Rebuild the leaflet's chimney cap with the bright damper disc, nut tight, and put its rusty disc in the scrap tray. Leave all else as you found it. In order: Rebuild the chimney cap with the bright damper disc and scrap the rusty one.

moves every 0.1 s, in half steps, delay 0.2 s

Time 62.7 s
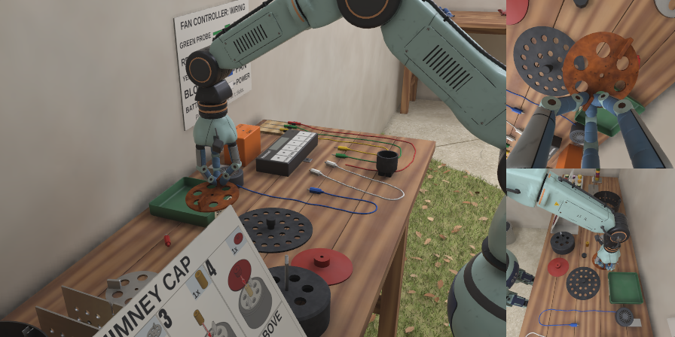C525 R477625496501600500410501543000t500489645i504504646m495504645e548529461

R481520561501536502500
R479518559500536500500
R481520561501536502500
R481520561501536502500
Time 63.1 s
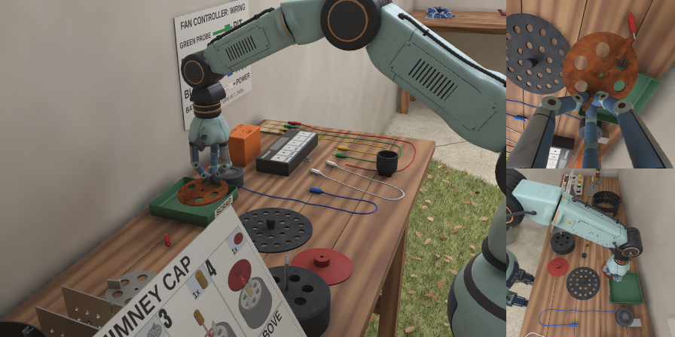C525 R472630509501600500425501566000t500489645i504504646m495504645e543540469

R481518558501534502500
R482518553499532503500
R487512538499524503500
R495504518
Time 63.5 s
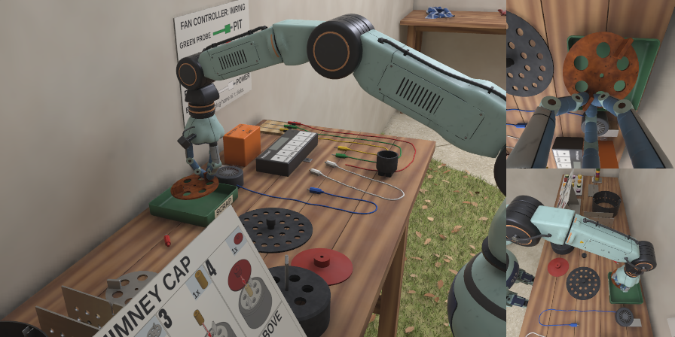C525 R468634522501600500445500583000t500489645i504504646m495504645e539556476

hold
hold
hold
R504514514
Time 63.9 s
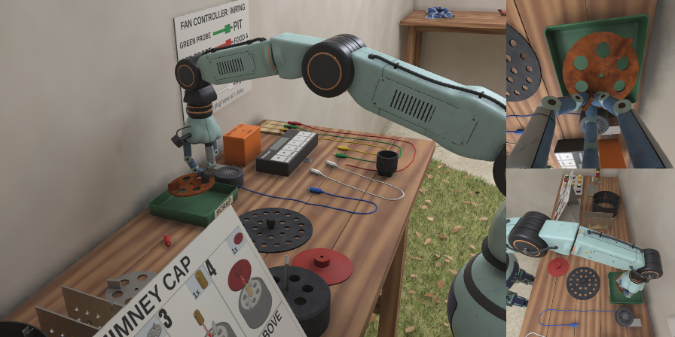C525 R467636525500600500451500587000t500489645i504504646m495504645e538559477

R508530526
R507544522t500535472
R503550508
R500544500
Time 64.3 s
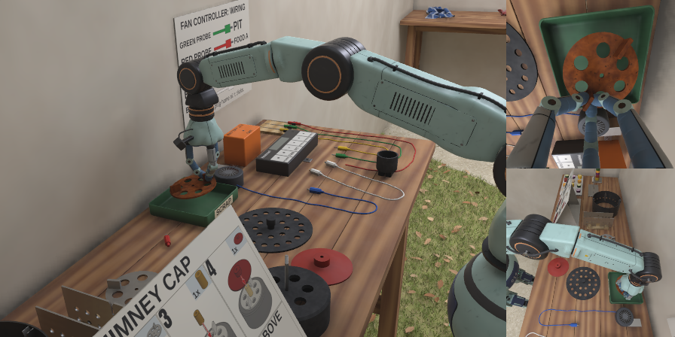C525 R468640529500600500451500587000t500489645i504504646m495504645e538564480

R500532500
R500524500
R500520500500500500500t500528480i467479465m533480467
R500512500t500510495i487492491m513492492
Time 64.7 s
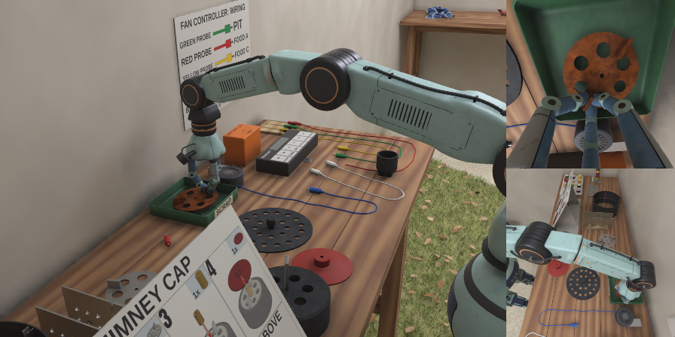C525 R468649529500600500451500587000t500489645i504504646m495504645e537567480

R500502500t500499500i501500500m499500500
R500498500t500497500i502502500m498502500
Rt500496499i504502499m496502499
Rt500491500i511505500m490505500
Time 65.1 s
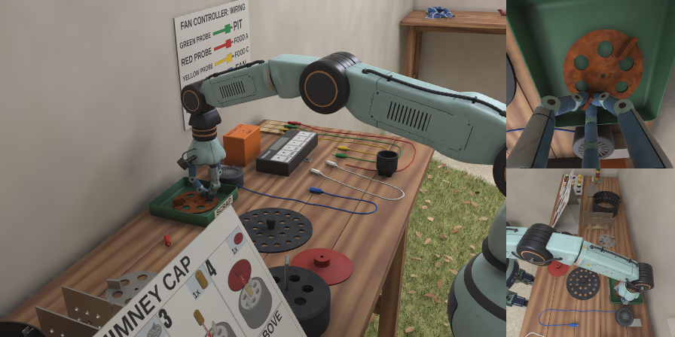C525 R468651529500600500451500587004t500487646i506505647m493505646e537568480

Rt500490500m487506501
Rt500496501m485507503
Rt500501501i504501501m487506503
Rm490504502
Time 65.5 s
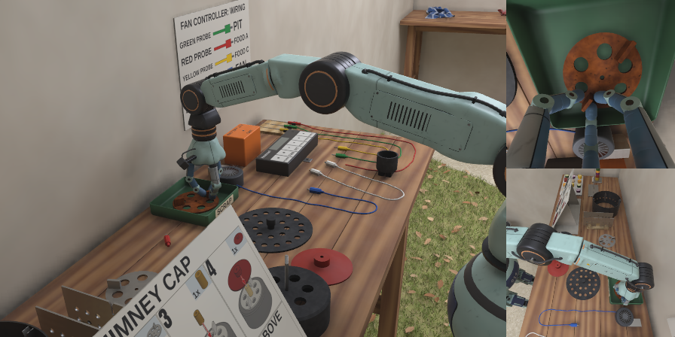C525 R468651529500600500451500587022t500477646i515510646m486509644e537568480

Rm493503502
R500498500
R500480500
R500456500t500498500i502501500m496502501
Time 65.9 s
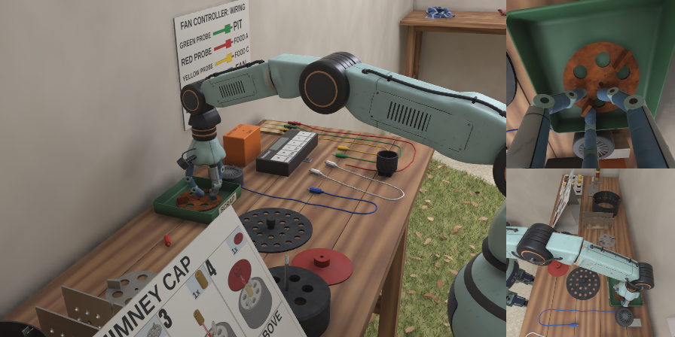C525 R468651529500600500451500587028t500479647i518510647m478512647e537568480

R500430493500506500500m501500500
R497414481500512500500t500498500m504498499
R491420453500514500500m505498499
R486436428500516500500
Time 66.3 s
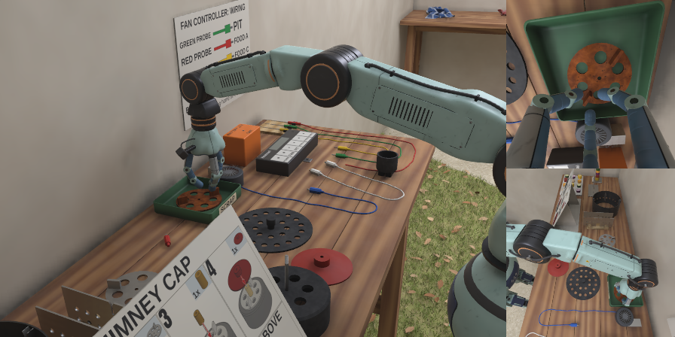C525 R468640528500600500454500589032t500478647i519511647m475514648e538560478

R482452408499518498500
R481470402499518498500
R479484401498516501500
R480490398498516501500
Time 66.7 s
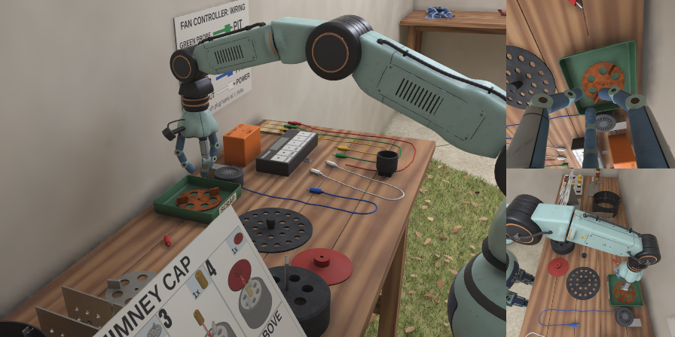C525 R465627512500600500465500594030t500477647i519511647m479512647e539545468

R479494396499516498500
R478498395499518498500
R479502396498518501500
R479504396498516501500
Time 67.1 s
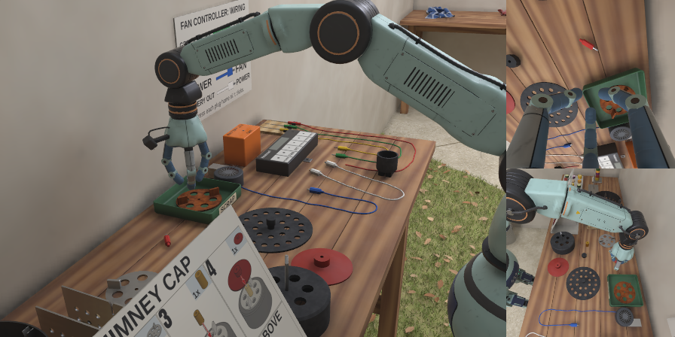C525 R461625489500600500477500597030t500477647i519511647m480512647e538538457

R479508396500516500500
R479510396500518500500
R480514398498518501500
R480520398497516499500
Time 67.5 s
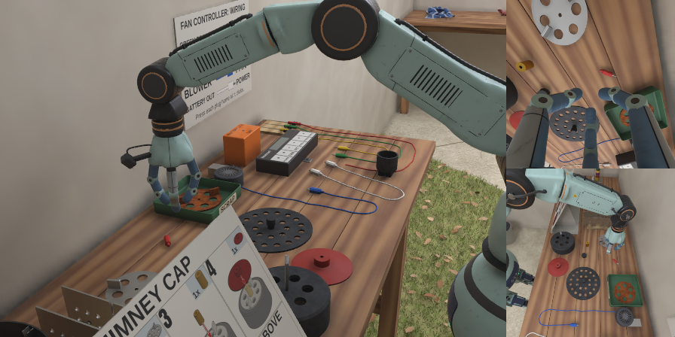C525 R456626467500600501490499599030t500477647i519511647m480512647e537536447

R481532402499516498500
R480540412500516500500
R486546440498514501500
R494546466498510501500
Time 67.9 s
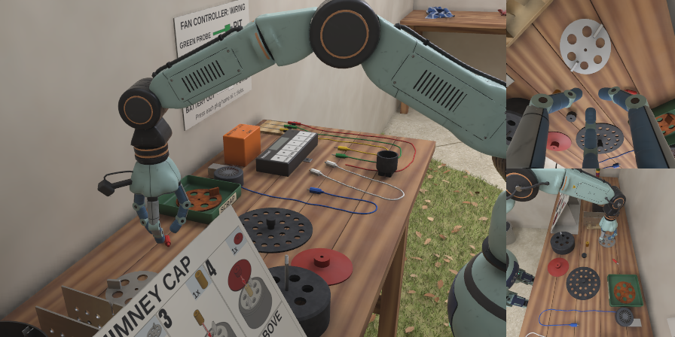C525 R452633443501600501504499600030t500477647i519511647m480512647e533539438

R499530488
hold
hold
hold
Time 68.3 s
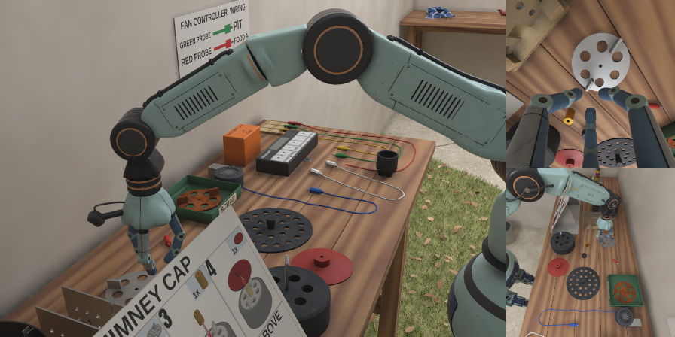C525 R451639439500600500509500600030t500477647i519511647m480512647e531541436

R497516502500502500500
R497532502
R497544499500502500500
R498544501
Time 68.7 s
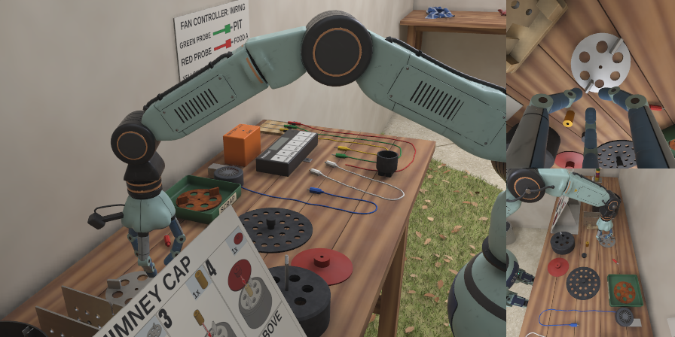C525 R451643439500600500510500600030t500477647i519511647m480512647e530543436

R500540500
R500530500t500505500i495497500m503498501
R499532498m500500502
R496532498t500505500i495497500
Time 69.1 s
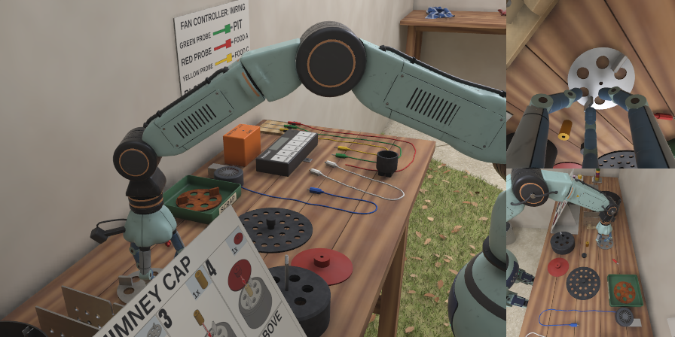C525 R451648439500600500510500599026t500478647i519511647m483510643e528546436

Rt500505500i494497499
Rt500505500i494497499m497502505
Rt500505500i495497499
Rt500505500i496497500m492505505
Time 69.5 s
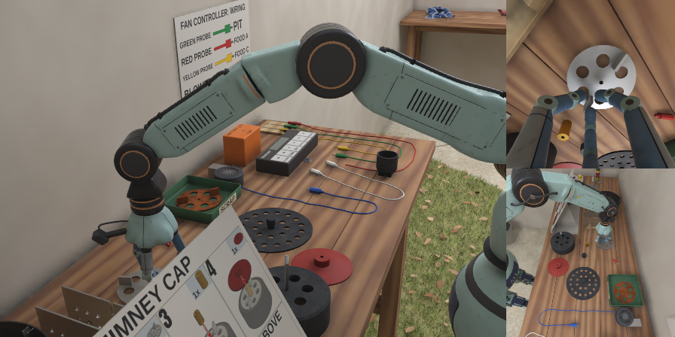C525 R452649439501600500510499599016t500485647i512507647m483509641e528547436

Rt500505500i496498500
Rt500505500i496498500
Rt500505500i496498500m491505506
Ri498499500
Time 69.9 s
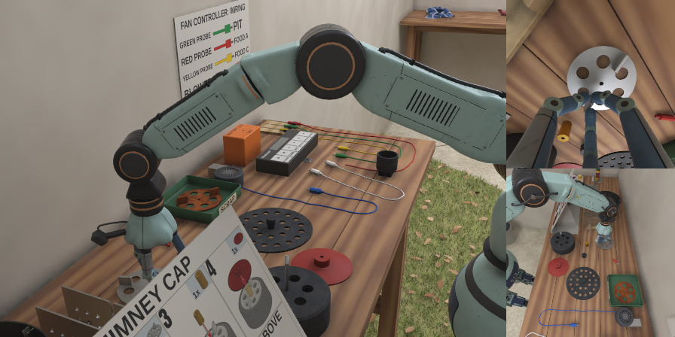C525 R451649439501600500510499599010t500491647i507504647m482510640e528547436

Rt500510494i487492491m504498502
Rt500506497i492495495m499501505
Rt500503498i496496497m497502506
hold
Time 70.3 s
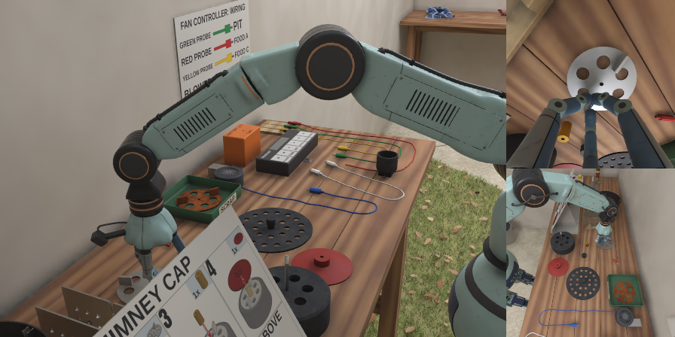C525 R451649439501600500510499599005t500495646i504505646m483510639e528547436

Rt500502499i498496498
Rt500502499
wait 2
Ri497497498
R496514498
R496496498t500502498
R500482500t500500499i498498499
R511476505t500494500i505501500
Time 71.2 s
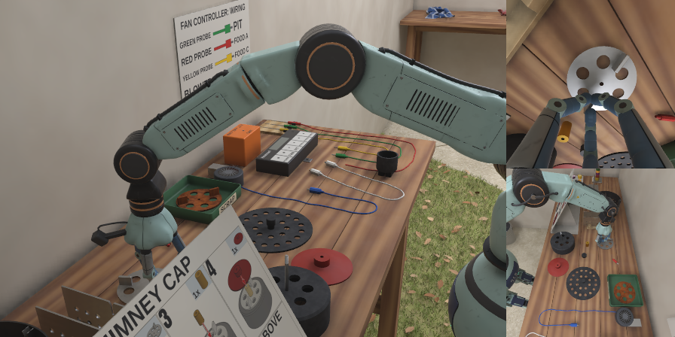C525 R451649439501600500510500599007t500493646i505505646m483510641e528547436

R520474508t500486501i513506501m500500502
R524478511500502500500t500484500i515508500
R518486509t500489500
R509494503i506503500
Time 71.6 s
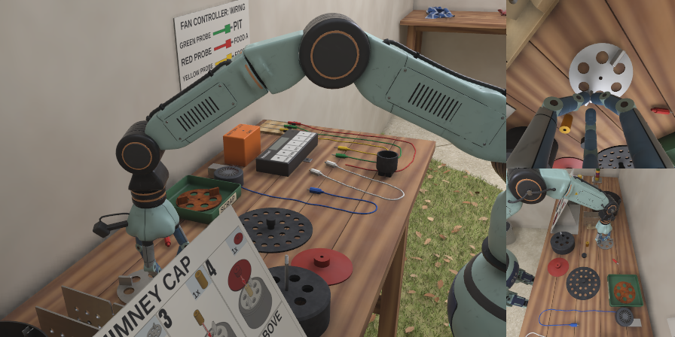C525 R454644440500600500510500599020t500484647i512508647m479512646e532541437

R503500501
hold
Rt500501500i500499500
R500510500
R500528500
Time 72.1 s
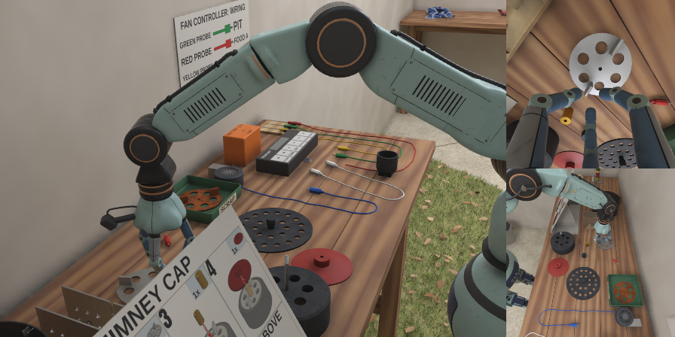C525 R456643441500600500511500599031t500476646i520512646m480512646e533539437

R502542499
R500542500
R500530500t500504500i496498500m504498500
R500516500
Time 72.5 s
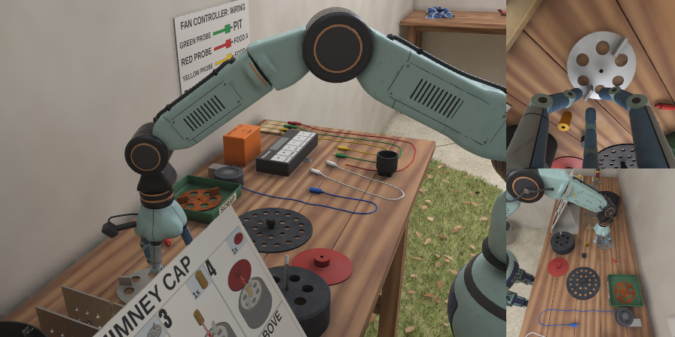C525 R456649441501600500511500599030t500477646i520511646m480512646e530543437

R500506500t500504500i496498500m504498500
R500502500t500504500i496498500m504497500
Rt500504500i496498500m504497500
Rt500504500i496498500m504497500
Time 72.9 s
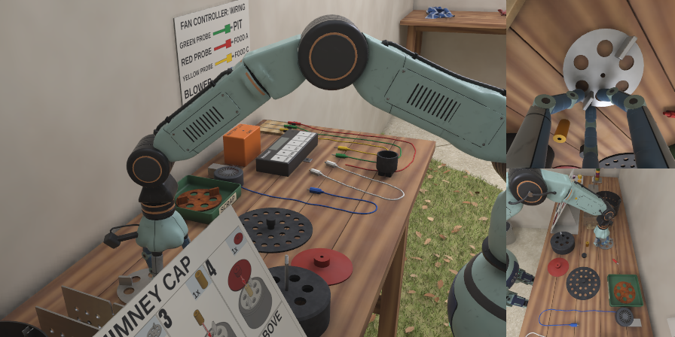C525 R456652441501600500511500599021t500482646i516509646m484510646e530544437

Rt500504500i496497500m504498500
Rt500504500i496497500m504498500
Rt500504500i496497500m504498500
Rt500499500i495497500m505497500
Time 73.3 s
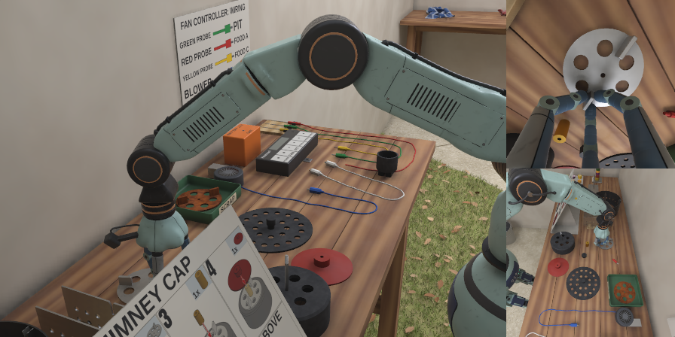C525 R456652441500600500511500599012t500486647i512507647m488507647e530544437

Ri495497500m500499500
Ri494496499
Rt500508497i492495495m508495495
Rt500523487i474485478m527484479
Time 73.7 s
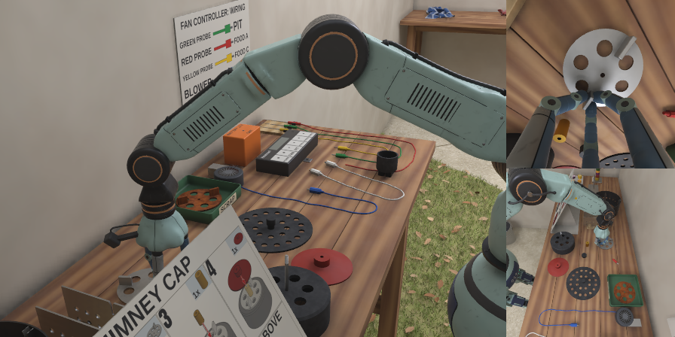C525 R456652441500600500511500599008t500485647i508505648m491506647e530544437

Rt500535475i463478458m539477459
Rt500538469i461476450m541476451
hold
hold
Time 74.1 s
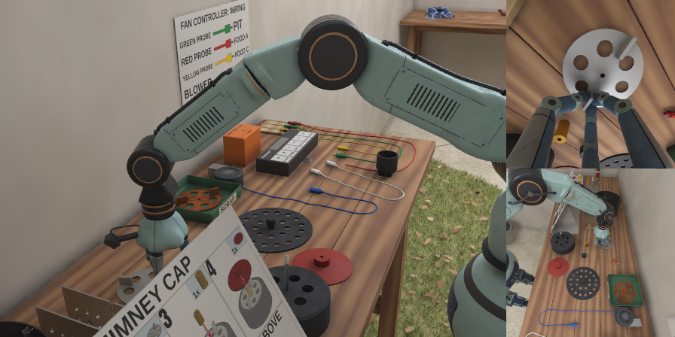C525 R456652441501600500511500599000t500489646i504504645m495504645e530544437

Rm539476452
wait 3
R503478501498502501500
R509458499
R533444495500506500500t500536471
R558440490500510500500
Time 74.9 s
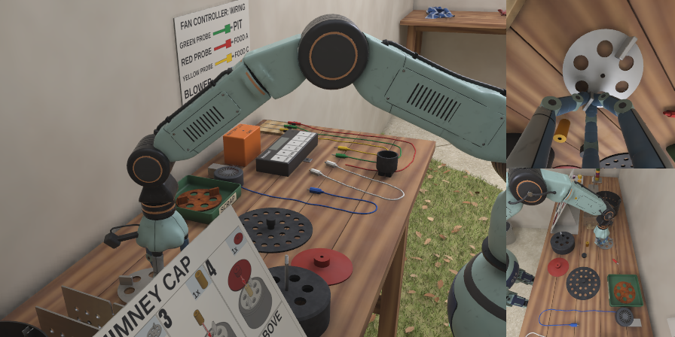C525 R456648441500600500512500599000t500489645i504504645m495504645e532541438

R575442486500514500500
R585446484500514500500
R588450484500514500500
R587452486500512500500
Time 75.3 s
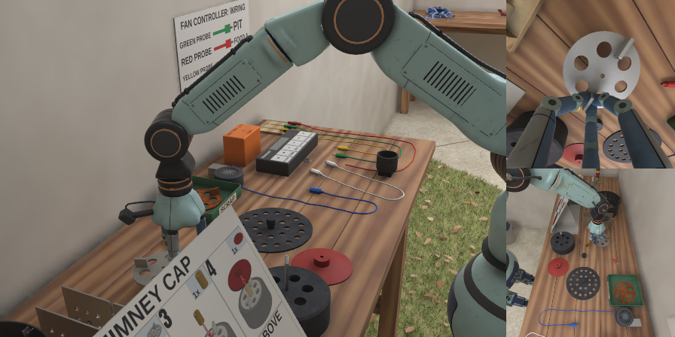C525 R469637439500600500520500598000t500489645i504504645m495504645e544524436

R588452484499512498500
R588452484499514498500
R587452483500514500500
R590454483500514500500
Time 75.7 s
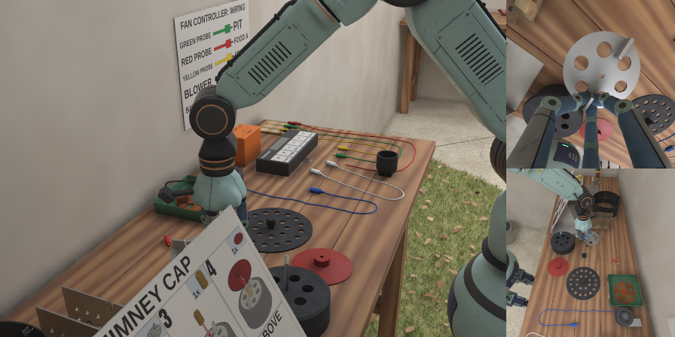C525 R488627436500600500528501596000t500489645i504504645m495504645e560510435

R590458483501512497500
R585464484501512497500
R570472487500510500500
R554482491500508500500
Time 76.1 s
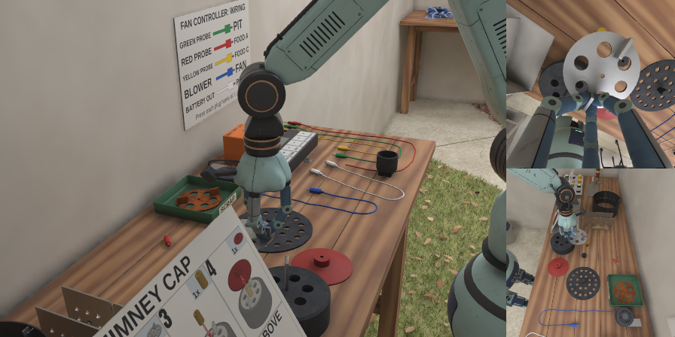C525 R509617432500600500539500592000t500489645i504504645m495504645e578501434

R528492496
hold
hold
hold
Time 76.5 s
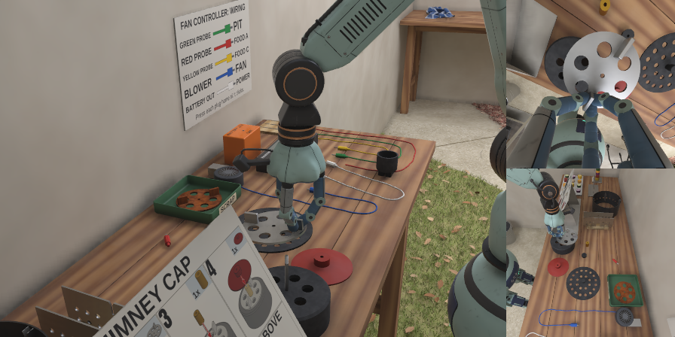C525 R516615431500600500542500591000t500489645i504504645m495504645e585498434

R506498484
R510498464
R514498450
R517498446
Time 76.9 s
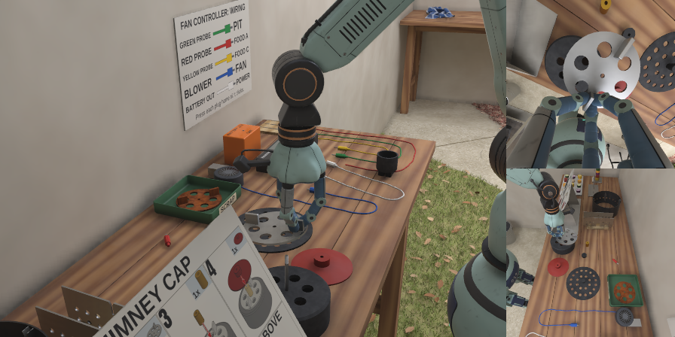C525 R517615429500600500542500591000t500489645i504504645m495504645e585498433

R517498450
R514498460
R508500476
R503504493
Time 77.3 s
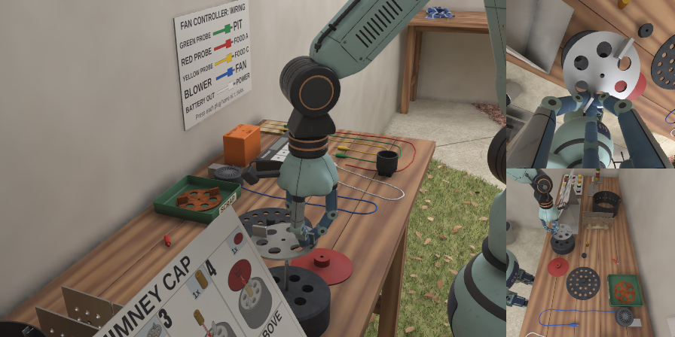C525 R520615418500600500542500591000t500489645i504504645m495504645e587498431

R500512500
R500518500
R500520500
R500520500
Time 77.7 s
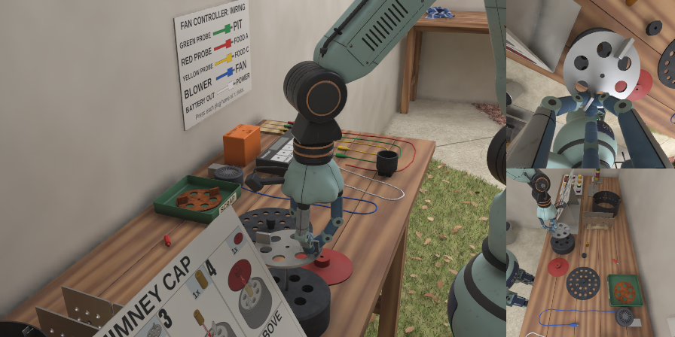C525 R521617416500600500542500591000t500489645i504504645m495504645e586498431

R497514502
R495506503
hold
R498498501
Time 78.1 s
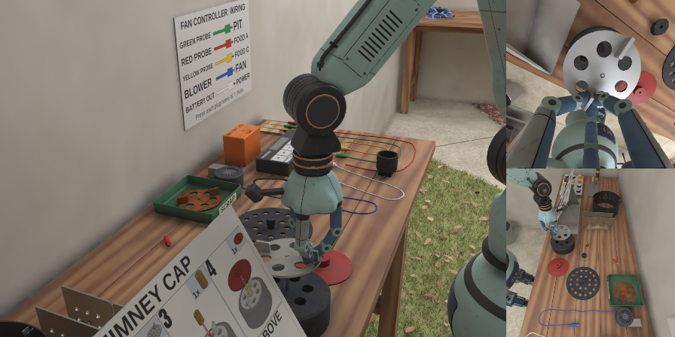C525 R521621416500600500542500591000t500489645i504504645m495504645e583499431

hold
hold
R498514501
R498528501
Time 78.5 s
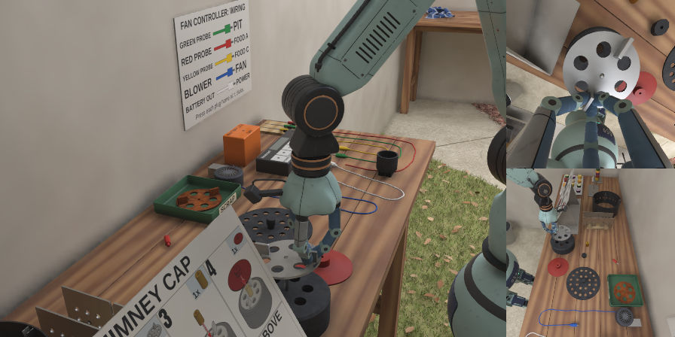C525 R520621416500600500542500591000t500489645i504504645m495504645e583499431

R498522501
hold
hold
R498514501
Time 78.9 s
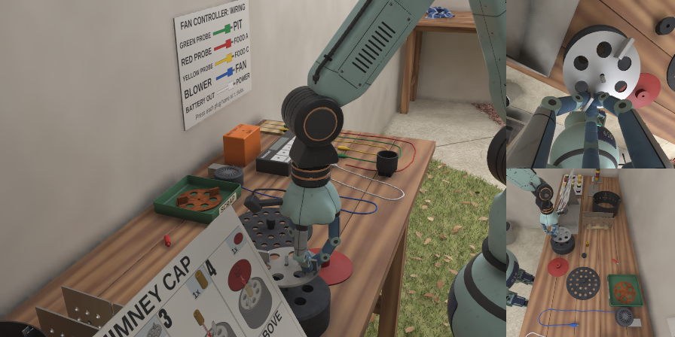C525 R520625416500600500542500591000t500489645i504504645m495504645e580500430

R500530500
R500540500
R503538501
R503530501
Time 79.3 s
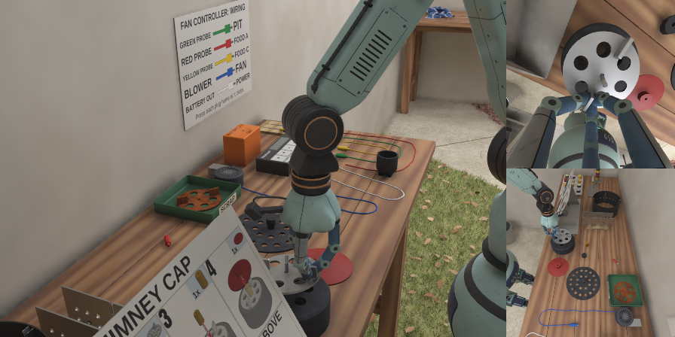C525 R520631416500600500542500591000t500489645i504504645m495504645e575502430

R502522499
R502518499
R504516499t500529480i468480466m533480467
Rt500511494i487492491m513492491
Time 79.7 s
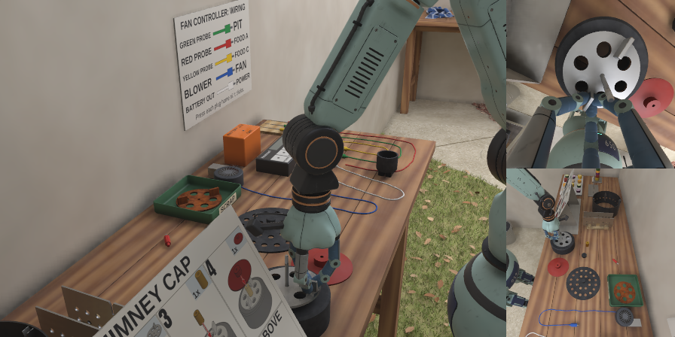C525 R521637416500600500542500591000t500489645i504504645m495504645e571504429

R500500500t500499500i501500500m499500500
R500496500t500497500i502502500m498501500
Rt500496500i504502500m496502500
Rt500491500i510505500m491505500
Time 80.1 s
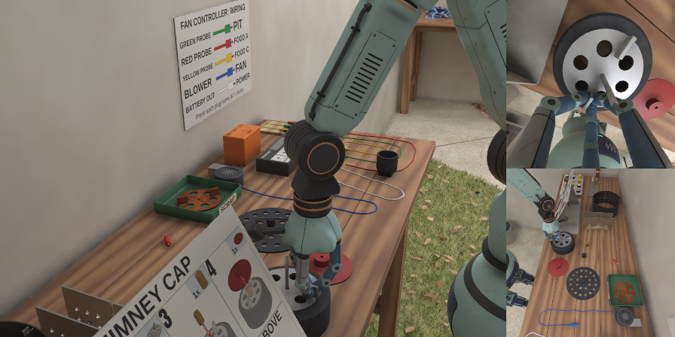C525 R521638416500600500542500591006t500485646i507506646m492506646e570504429

Rt500490500i510504500m490504500
Rt500496500i509503501m492503501
hold
R500496500m498501501
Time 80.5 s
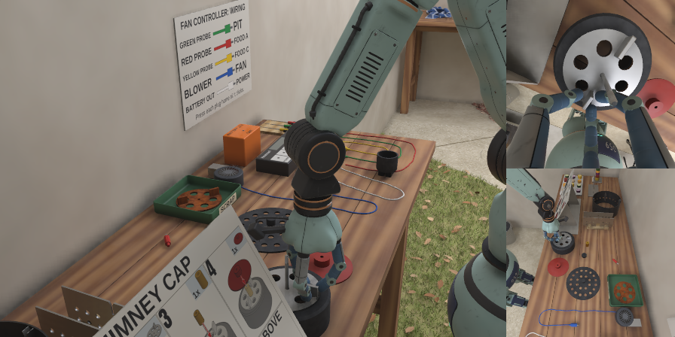C525 R521638416500600500542500591024t500477646i516510646m484510646e571504429

R500478500
R500458500
R500436500
R498424501t500498500i503502500m498501500
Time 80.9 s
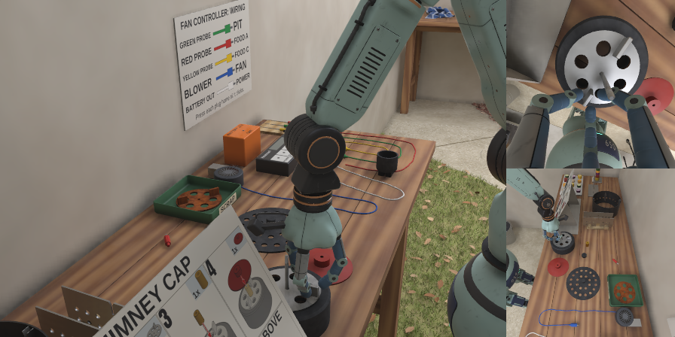C525 R521631416500600500542500591026t500479646i518510647m482510646e574502429

R489424505499492498500
R474432512499482498500m498501500
R448462523500474500500
R426490533502468499500
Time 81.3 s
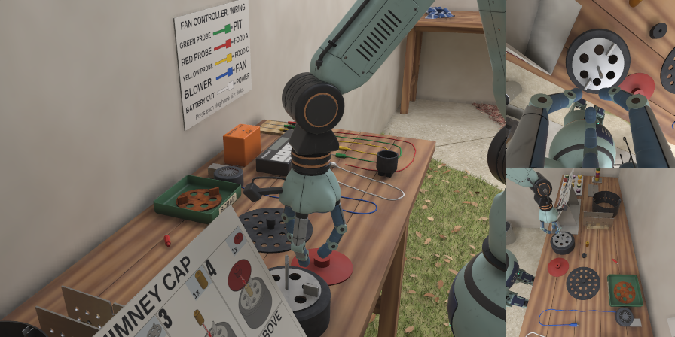C525 R518617417500600499536501593030t500477646i520512647m480511646e584498431

R418512536502466499500
R416522537500466500500
R421528536501466502500
R422532538501466502500
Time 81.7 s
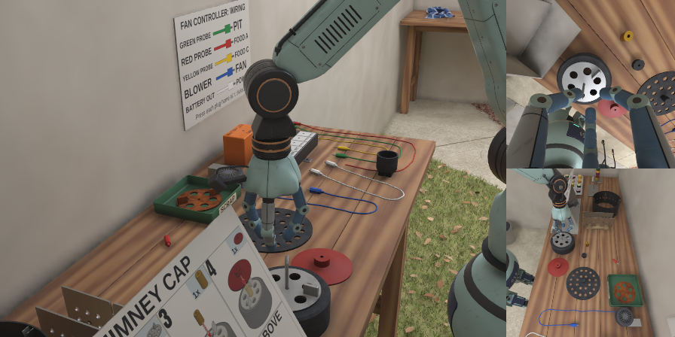C525 R502618424501600499512501599031t500477646i521512647m480511647e572503432

R422536535501466502500
R424542534501464502500
R432550531501464502500
R443558526501468502500
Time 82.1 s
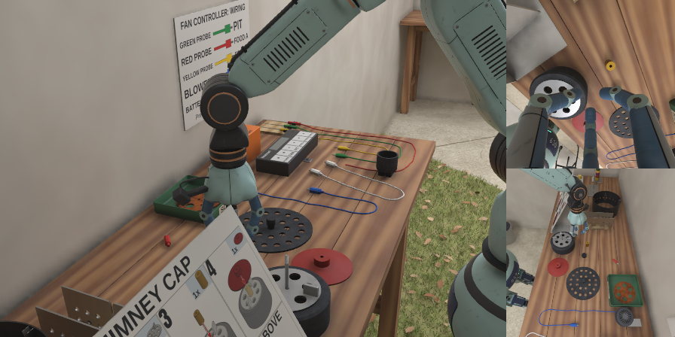C525 R485626432501600500486500599031t500477646i521512647m480511647e556513434

R462558516501474502500
R481550508499478503500
R495526503499488503500
hold
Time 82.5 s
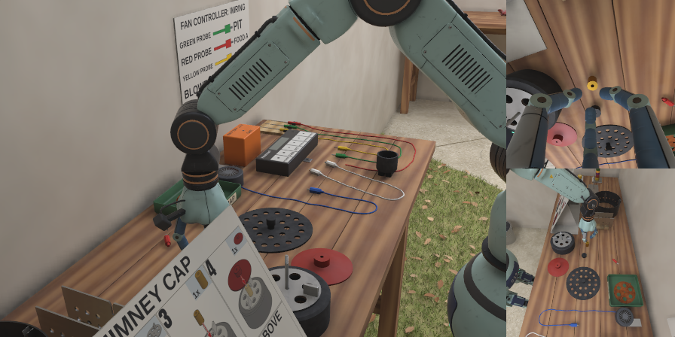C525 R476637436501600500466501594031t500477646i521512647m480511647e546522435

R502500499
hold
hold
hold
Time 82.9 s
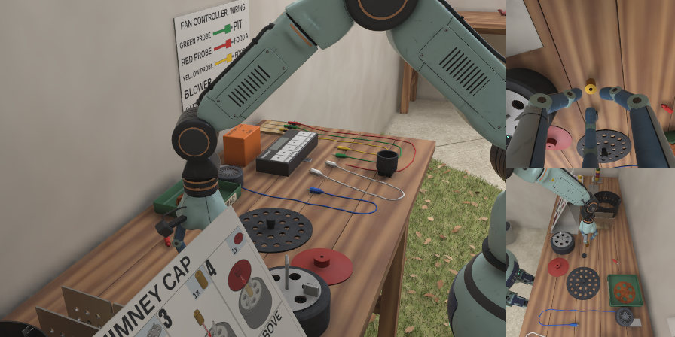C525 R476638436500600500464500593031t500477646i521512647m480511647e545523435

R500516500
R499532498
R497544499
R498544501
R500538500
